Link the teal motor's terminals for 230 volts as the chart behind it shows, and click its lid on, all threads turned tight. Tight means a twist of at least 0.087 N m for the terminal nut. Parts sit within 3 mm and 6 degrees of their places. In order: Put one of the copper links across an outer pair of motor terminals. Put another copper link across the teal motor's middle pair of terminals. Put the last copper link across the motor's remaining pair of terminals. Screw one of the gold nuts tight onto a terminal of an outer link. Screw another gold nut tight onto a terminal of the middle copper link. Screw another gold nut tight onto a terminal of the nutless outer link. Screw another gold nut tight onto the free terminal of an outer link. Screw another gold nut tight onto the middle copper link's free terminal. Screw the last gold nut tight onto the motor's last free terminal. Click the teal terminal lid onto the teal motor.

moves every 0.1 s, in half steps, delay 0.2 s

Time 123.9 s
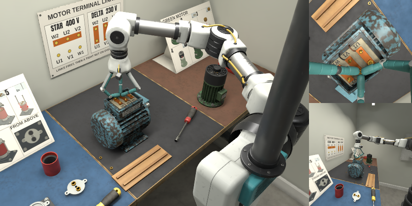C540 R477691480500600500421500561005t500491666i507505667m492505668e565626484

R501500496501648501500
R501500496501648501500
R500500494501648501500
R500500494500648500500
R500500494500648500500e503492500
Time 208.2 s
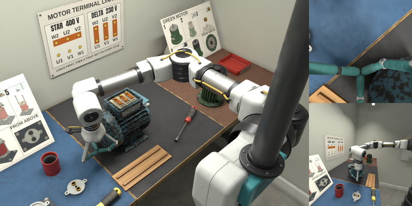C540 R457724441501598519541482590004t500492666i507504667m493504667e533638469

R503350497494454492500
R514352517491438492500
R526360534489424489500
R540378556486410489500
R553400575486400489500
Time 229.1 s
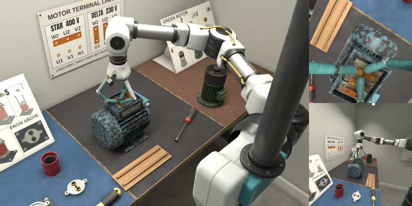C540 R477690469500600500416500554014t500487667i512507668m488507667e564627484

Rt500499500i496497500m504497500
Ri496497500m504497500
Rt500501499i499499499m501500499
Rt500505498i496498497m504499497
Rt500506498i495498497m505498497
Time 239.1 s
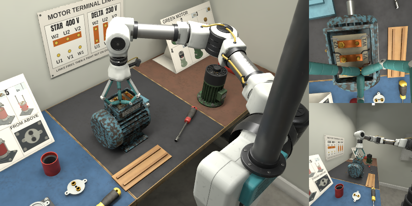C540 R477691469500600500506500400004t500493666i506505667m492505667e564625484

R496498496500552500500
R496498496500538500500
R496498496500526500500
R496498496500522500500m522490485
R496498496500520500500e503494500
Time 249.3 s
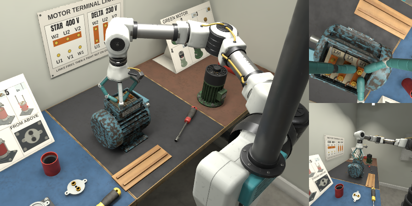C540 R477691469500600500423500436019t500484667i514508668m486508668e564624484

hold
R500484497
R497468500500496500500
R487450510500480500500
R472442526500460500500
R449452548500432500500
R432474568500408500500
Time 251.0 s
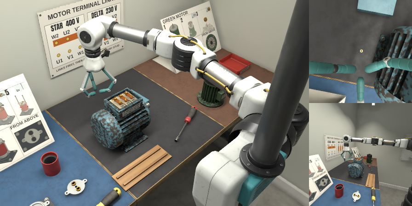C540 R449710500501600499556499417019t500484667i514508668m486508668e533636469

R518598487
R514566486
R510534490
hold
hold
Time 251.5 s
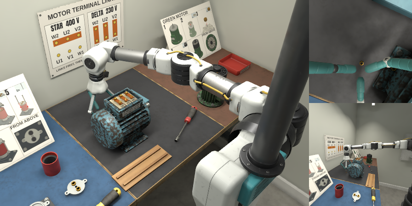C540 R452733499500600500565500424019t500484667i514508668m486508668e536646470

hold
hold
R500512497
R500526497500502500500
R500536497
R500534497
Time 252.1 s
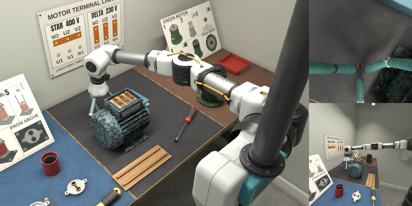C540 R452735499500600500565500424019t500484667i514508668m486508668e535648469

R499530496
R499524496
R501514496
R501504499
R503500497
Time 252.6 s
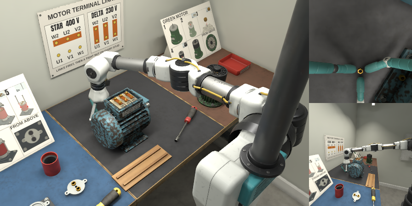C540 R452742499500600500565500424019t500484667i514508668m486508668e534651468

Rt500502501i497498500m503498500
Rt500504501i495497500m504497500
Rm504497500
Rt500505500i495497500m505498500
Rt500505500i495497500m505498500
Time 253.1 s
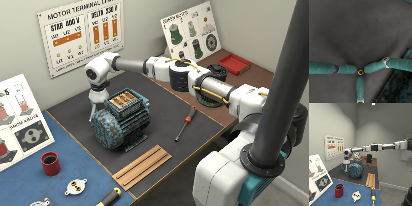C540 R452743499500600500564500424012t500487667i510506668m489506668e534651468

Rt500500501i499500499m501500499
Rt500502498i496498497m503498497
Rt500503497i495497496m505497496
hold
hold
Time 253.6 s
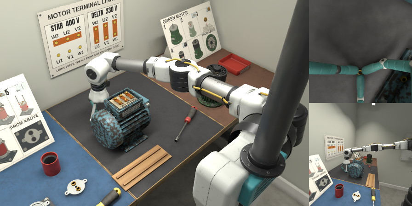C540 R452743499500600500564500424007t500490667i508505667m492505667e534651468

R500492497t500502500
R500482497
R497464500
R493446504500498500500t500503498
R487414507500484500500t500505497i496498498m504498498
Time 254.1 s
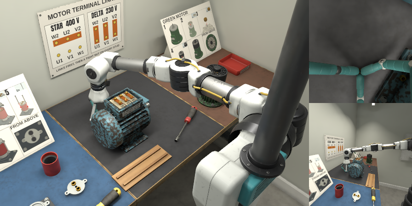C540 R452741499500600500564500424004t500490667i506503666m493504666e534650468

R484386507500464500500i495497497m505497497
R490362504500436500500t500506496m506496497
R500356497500410500500i494496497
R511366489500392500500i494496496
R518380482500386500500
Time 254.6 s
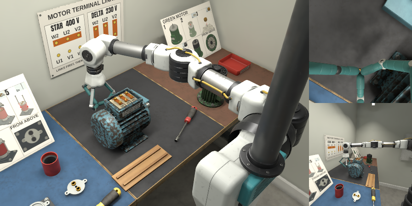C540 R449717501500600500586500449004t500491666i506504666m493504666e534638469

R524396476500384500500
R530408473500382500500
R534420469501382499500
R537428466501382499500
R538434465499382499500t500507496i494495497
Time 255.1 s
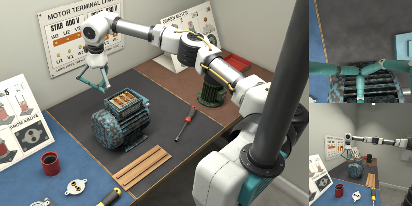C540 R454694497499600500594500533004t500491666i506504666m493504666e542627475

R539440466499382499500
R541448465499382499500
R542454460499382499500
R544460459499382499500
R545464460499382499500
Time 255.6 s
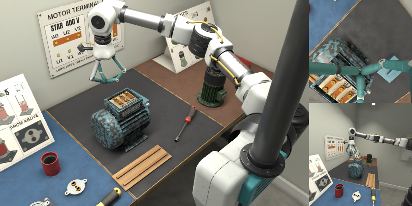C540 R463682489500600500533500594004t500491666i506504667m493504666e552621479

R545472460500382500500
R547480459500382500500
R548490457500384500500t500507495m505495497e544500515
R547500456500384497500e541502513
R545518457500392497500
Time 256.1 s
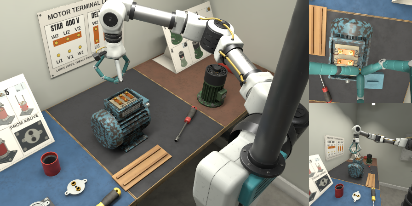C540 R473677481499600500447499585004t500491666i507503667m493504667e562620483

R541534462500408497500
R531546472499440499500t500505497i493495495m507495495
R518546484499470499500
R507530493
hold
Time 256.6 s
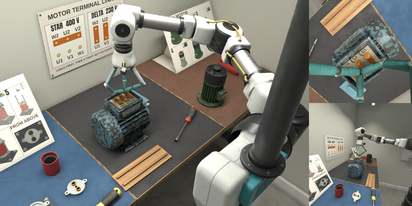C540 R481684475500600500408500540003t500492664i507503668m492504667e569624485

hold
hold
R499504496
R497510497
R497514497t500504498
R499514499
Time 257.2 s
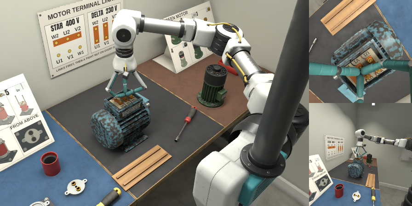C540 R482687474500600500408500539003t500492664i507503668m492504667e569625485

R500512497
R500510497
R500506497
Rt500504499i493497496m507497496
Rt500504500
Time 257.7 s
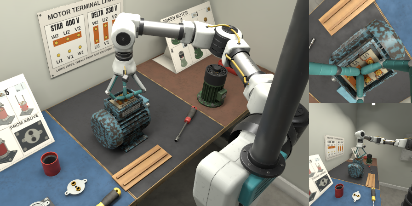C540 R481690474500600500408500539000t500493663i505501666m494501666e569626486

Rt500498504i499501502m501501502
Rt500501503i498500502m503499502
Rt500502502
Rt500503501
Rt500501500i498499499m502499499
R499498499t500503498i494497496m506497496
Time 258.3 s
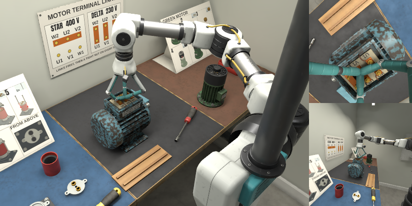C540 R481689474500600500408500539000t500494667i505502668m495503668e569626486

Rt500505496i491495494m509495494
R500498497t500507496i490495494m510495494
Rt500506497
hold
Rt500505497m509495495
Rt500500499i496498497m503498497
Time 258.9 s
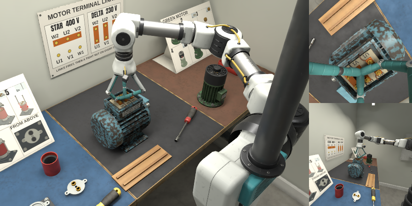C540 R481689474500600500408500539000t500495666i504502668m496502667e569626486

Rt500492501i505504499m495503500
Rt500489501i510506500m491506500
hold
Rt500496501i505503501
Rt500500501
hold
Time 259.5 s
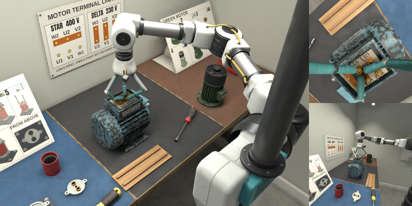C540 R481689474500600500408500539018t500484667i514508668m487508667e569626486

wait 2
R501500496500504500500t500501500i499499500m500499500
R501502496501506501500t500503498i496498498m503498498
R501502496501500501500t500502500i498499500m502499500
R501500496500494500500t500505500i496498500m504498500
R500498497500492500500i497498501m503498501
R500498497t500505500i496497500m504498500
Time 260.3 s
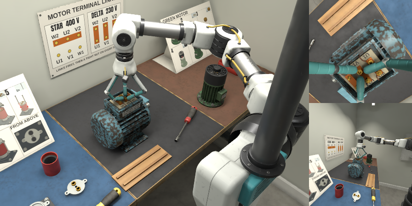C540 R482690474500600500409500541014t500487667i511507667m488507667e569626486

Rt500501500i496497500m504498500
Rt500499500i496497500m504498500
Rt500501499i499500499m501499499
R500500497500508500500t500505498i496498497m504498497
R500500497500548500500t500505498i495498497
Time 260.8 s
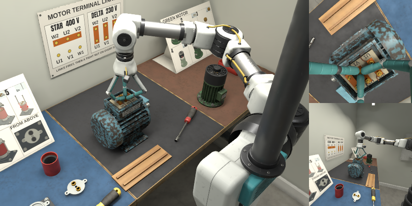C540 R482690474500600500408500538005t500490667i507503668m492504668e569626486

R500500497500592500500m505497497
R500500497500626500500t500504498i494497496
R500500497500638500500i494496496m506496496
R501500496500642500500t500505498i493496496m507496496
R501500496500642500500t500505497i492495495m508495495e503494500
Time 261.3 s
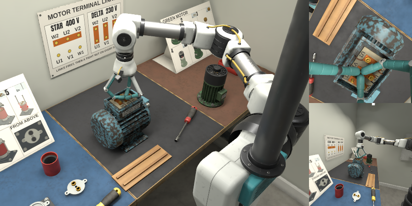C540 R482690475500600500441500580004t500493666i507504667m492505667e569627486

R501500496500644500500
R501500496500644500500
R501500496500644500500
R500500494500642500500
R500500494500642500500
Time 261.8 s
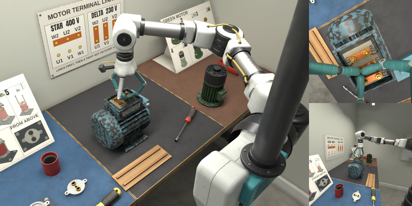C540 R482690475500600500543500590004t500493666i507504667m492505667e570626486

R500500494500642500500
R500500494500642500500
R499500493501644499500e503494500
R499500493501644499500
R499500493501642499500
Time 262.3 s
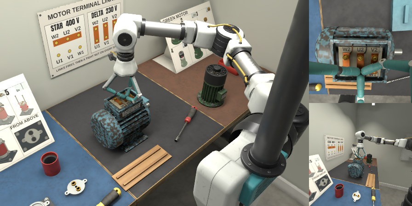C540 R482690475500600500600500506004t500493666i507504667m492505667e570625486

R497500494500642500500
R497498494500642500500
R497498494500644500500
R497500494500642500500
R496500496500642500500e503494500
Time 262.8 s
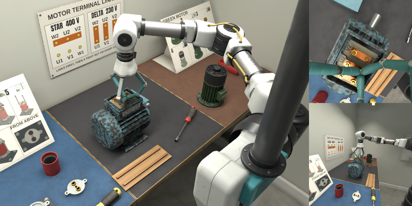C540 R482690474500600500552500415004t500492666i507504667m492505667e570624486

R496500496500642500500
R497500497500644500500
R497498497500636500500
R497498497500596500500
hold
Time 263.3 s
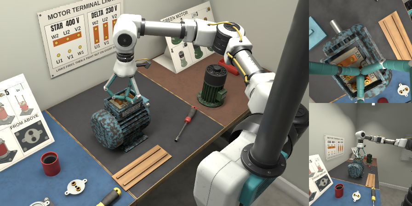C540 R482690474499600500450500414004t500492666i507504667m492505667e570623486

hold
hold
hold
R499498496501452499500t500505498i494497496m506497496
R500498497501402499500t500502499i498499499m502499499
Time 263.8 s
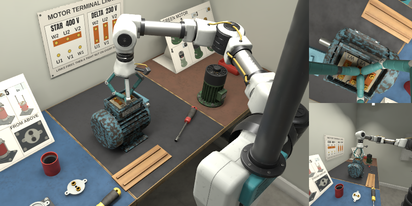C540 R482690474499600500425500433004t500492666i507504667m492504667e570623485

R500498497500366500500t500499500i501500500m499500500
R500500497500356500500t500498500i501501500m499501500e504504501
R500500497500354500500t500497500i502501500m498501500
R500498497501354499500t500497500i502501500m497502500
R500498497501354499500t500497500i503501500
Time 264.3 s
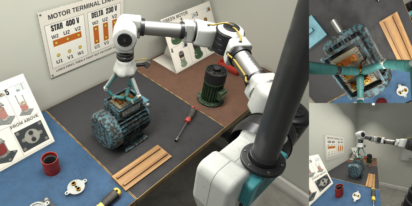C540 R482690474499600500493500400006t500491666i508505667m491505667e570624486

R500498497501354499500t500499500i502501500
R500498497500354500500t500499501i502501500
R500498497500354500500t500499501i501501500
R501498499500354500500t500499501
R501498499500354500500e504502501
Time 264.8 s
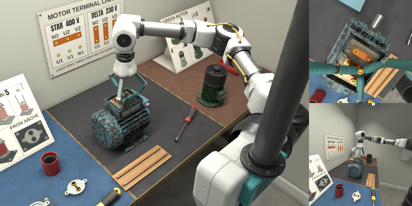C540 R482690474500600500586500449013t500487667i512506667m489506667e570625486

R501496499500354500500
R500496497500354500500
R500496497500354500500
R500498497500354500500
R500498497500354500500
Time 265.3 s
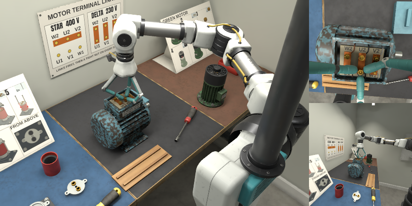C540 R482690474500600500585500553014t500487667i512507667m489506667e570626486

R500498497500354500500
R497498497500354500500e503498500
R497498497500356500500
R497498497500356500500
R499498496500354500500
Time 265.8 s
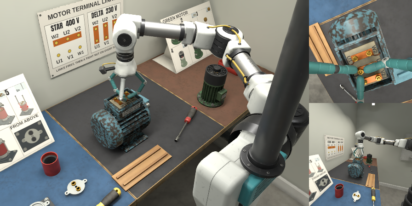C540 R482690474500600500491500600014t500487667i512507667m489506667e570626486

R500498497500354500500
R500498497500360500500t500502500i497499500m502499500
R500498497501398501500t500505500i496498500m504498500
R499498496501440501500i496498500
R499498496500474500500t500500501i496498500m504498500
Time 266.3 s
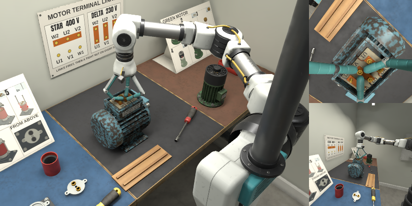C540 R482690474500600500408500540011t500488667i510506667m490506667e569627486

R499498496t500498500i496498500m499500500
Rt500502499i499499499m502499499
Rt500506497i497498497m505497497
hold
R500498497503508500500i496498498
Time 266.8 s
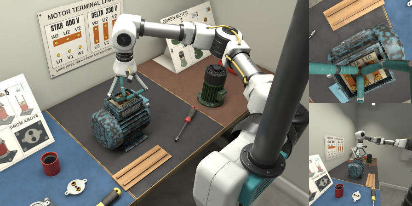C540 R481690474500600500403500523006t500490667i507504667m491505668e569627486

R500498497503550500500t500504498i495497497m506496496
R501498499500596500500i494497497m507496496
R501498499499630501500t500505497i494496496m508495495e507496501
R501498499499642501500i493496496
R503498497500646500500t500506497i492495495m509494495
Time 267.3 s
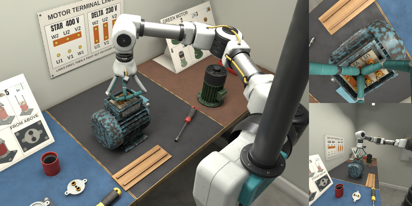C540 R482690474500600500416500555005t500492666i507504667m491505668e569627486

R501498496500648500500
R501498496500648500500
R501498496500648500500
R503498494500648500500
R501498493500646500500e503494500
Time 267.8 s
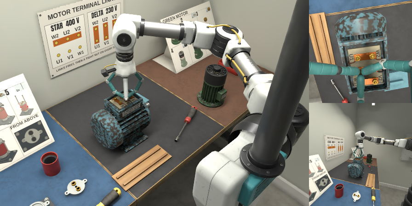C540 R482690475500600500511500599005t500492666i507504667m491506668e570626486

R501498493500646500500
R501498493501646501500
R500498492500648500500
R499498493500648500500
R499498493500648500500
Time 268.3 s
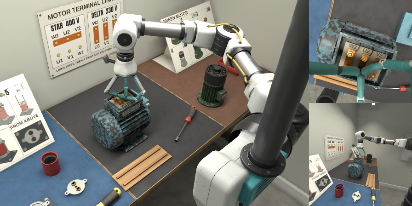C540 R482690475500600500594500535005t500492666i507504667m492506668e570625486

R499498493501646499500
R499498493501646499500
R496498493500646500500e503492500
R496498493500648500500
R496498496500648500500
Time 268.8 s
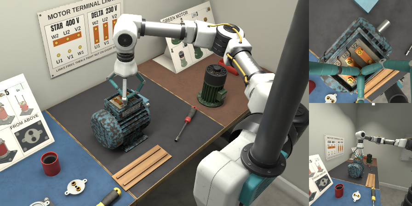C540 R482690474500600500565500424005t500492666i507504667m492505668e570625486

R496500496500648500500
R496500496500646500500
R496498496500646500500
R497498497500638500500
R497498497500598500500
